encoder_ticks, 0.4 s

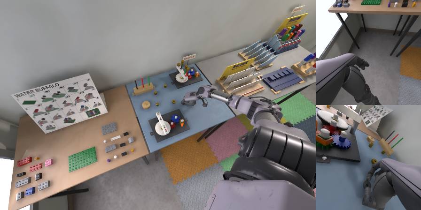R joints -19 54 76 95 -36 -59, 322 -583 0, 0 -1 -100, 93 37 0, 8, tips 15 29 108, 22 61 110, 5 44 70, -11 40 62, -27 38 56. L joints -62 26 133 20 -56 35, 77 288 52, -41 -34 -84, -86 -17 49, 96, tips 15 12 123, 26 -105 124, 5 -106 125, -16 -106 122, -40 -102 103. Torso joints 540. Base. Head -53 60. Camera 200 -53 855, 30 -40 -87, -80 -60 0
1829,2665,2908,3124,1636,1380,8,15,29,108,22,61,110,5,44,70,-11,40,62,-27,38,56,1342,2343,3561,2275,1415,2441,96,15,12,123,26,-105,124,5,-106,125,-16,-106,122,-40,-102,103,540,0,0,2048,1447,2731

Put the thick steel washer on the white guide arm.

1765,2698,3013,3043,1698,1542,0,16,33,107,22,57,108,5,44,65,-11,41,59,-27,38,53,1341,2345,3561,2275,1416,2443,96,15,12,123,26,-105,124,5,-106,125,-16,-106,122,-40,-102,103,540,0,0,2048,1447,2731
